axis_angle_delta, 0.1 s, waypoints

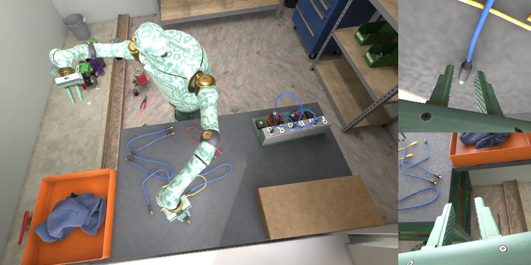R 543 -229 253, 46 65 -61, 81 -58 0, 30. L 638 519 27, 9 33 -94, -96 30 1, 30. Base. Camera 607 671 1028, -32 -33 -89, -61 79 -7

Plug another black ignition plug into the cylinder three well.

right position: 0.0 0.0 0.0
left position: -0.1 0.0 -0.7; rotation: -0.30 -0.35 -0.89 1.3
base: 0.0 0.0 0.0
